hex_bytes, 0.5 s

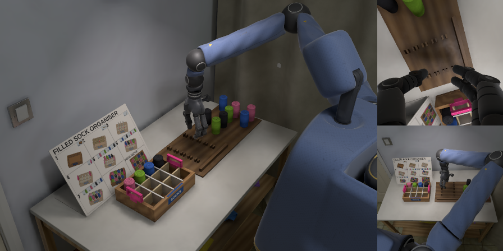R 25 1037 1496, 0 100 1, 51 1 -86, 55, tips 0 -40 176, 15 38 178, -15 38 178. Base. Camera 1960, 0 56 83, 100 0 0

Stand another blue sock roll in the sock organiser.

DA26DE80F7F57F27DDA34800800800800800800800800800800800800
